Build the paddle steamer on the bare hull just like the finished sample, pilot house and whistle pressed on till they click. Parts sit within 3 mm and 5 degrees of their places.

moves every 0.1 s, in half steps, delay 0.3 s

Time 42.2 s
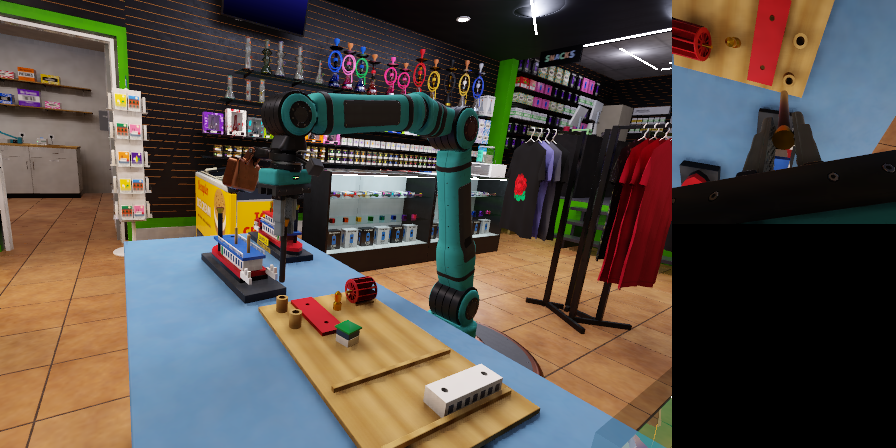C512 R477540422500600500449500414019

R447470640502480501500
R435474636502480499500
R421478629502480499500
R408482621502480499500
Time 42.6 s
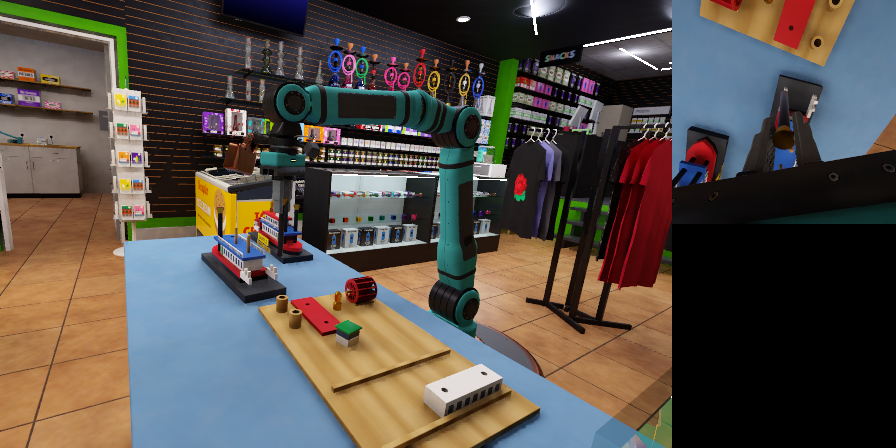C512 R472533444500600499458499409019

R398484613502480501500
R391490605502480501500
R384496596501480502500
R387506585501480502500
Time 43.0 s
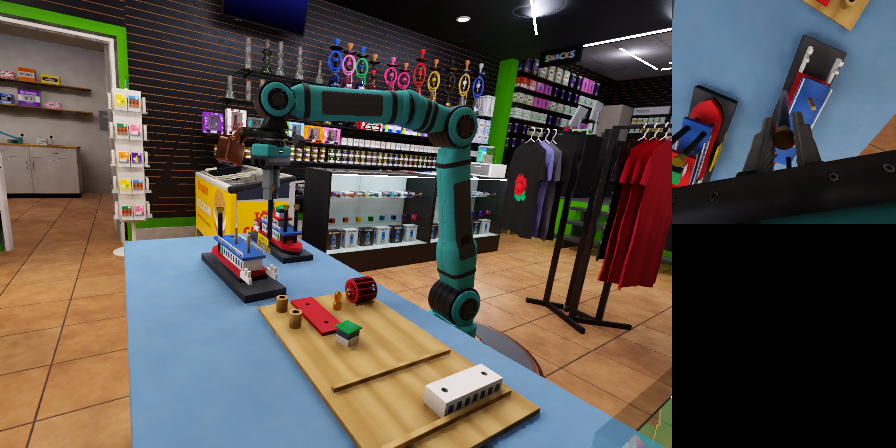C512 R460530464501600499469500405019

R398514571501484502500
R421524556501486502500
R445532541
R469530528500494500500
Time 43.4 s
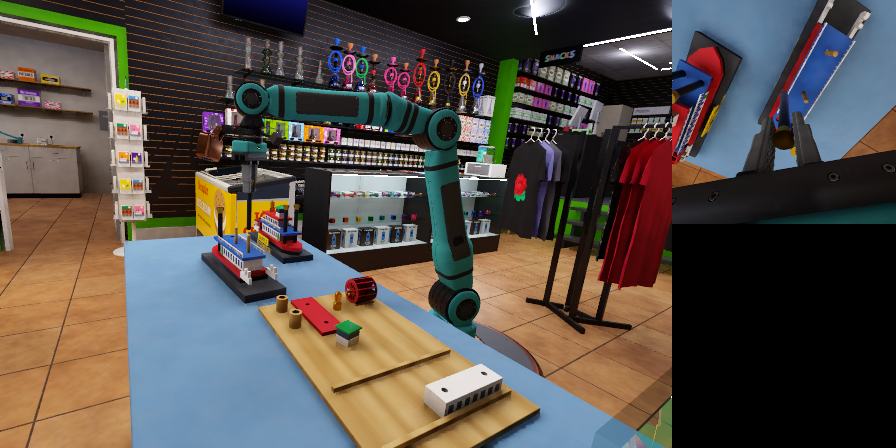C512 R442529480500600500479500402019

R486520515
hold
hold
hold
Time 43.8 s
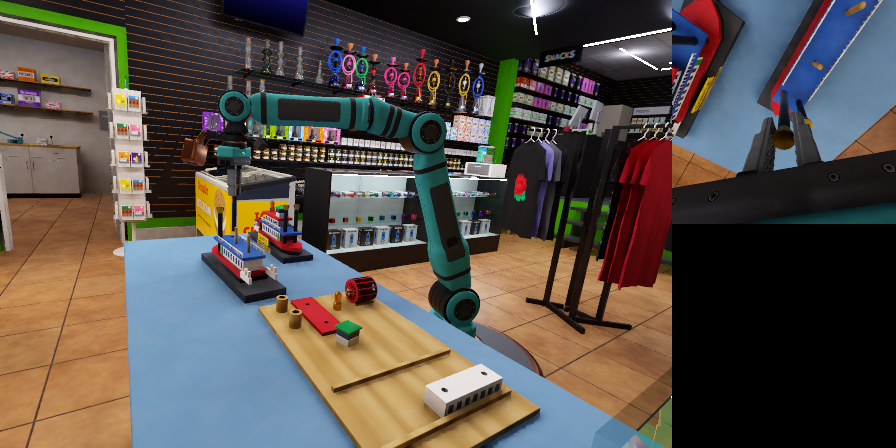C512 R431534488500600500486500401019

hold
hold
hold
R503496497
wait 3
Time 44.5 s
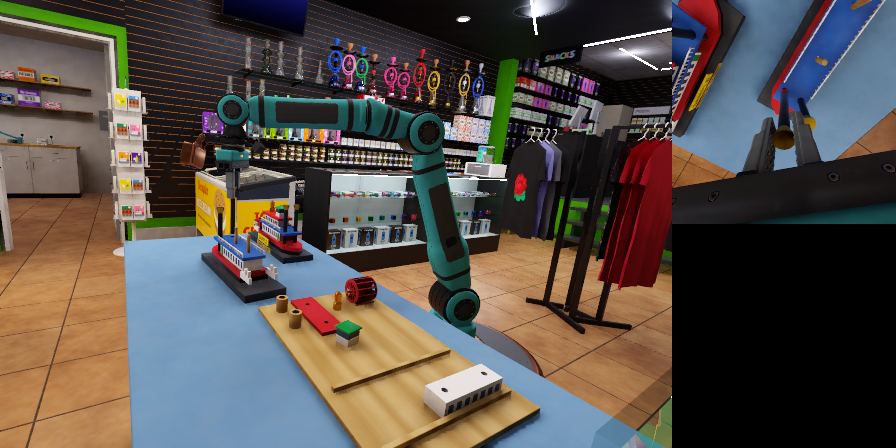C512 R430535489500600500486500401019

hold
R504504499
R504512499
R504520499
R504522499
R504516499
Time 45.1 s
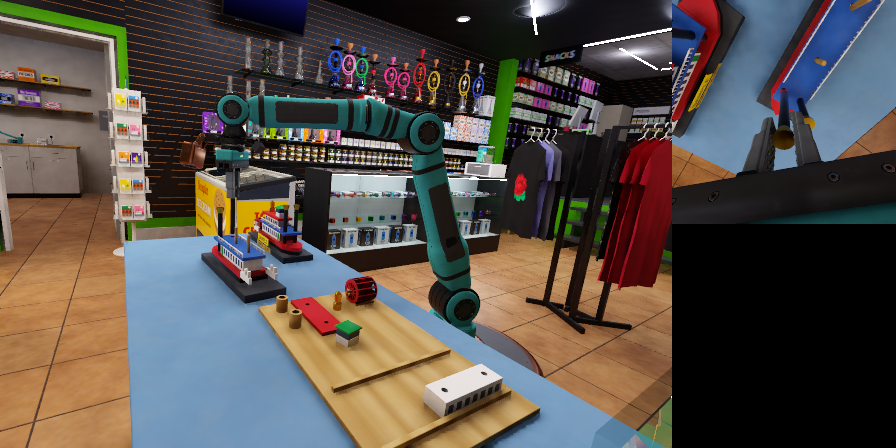C512 R430535488500600500486500401019

hold
hold
hold
hold
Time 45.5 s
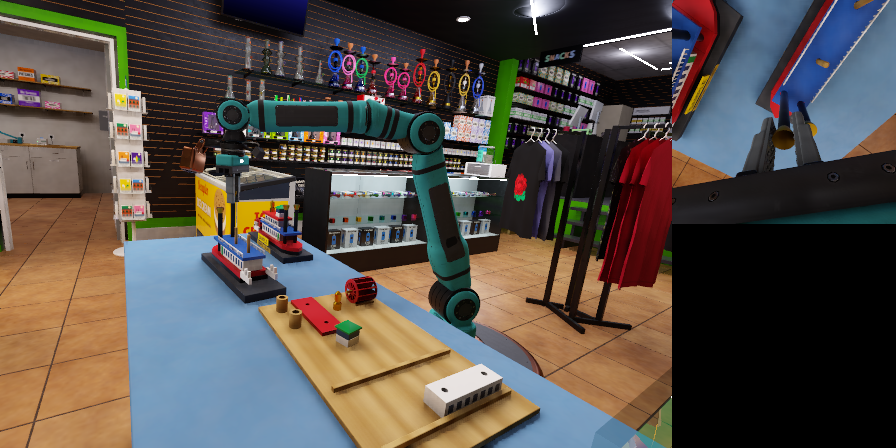C512 R431539488500600500486500401019

R502520501
R502542501
R501550502
R502542499
R502532499
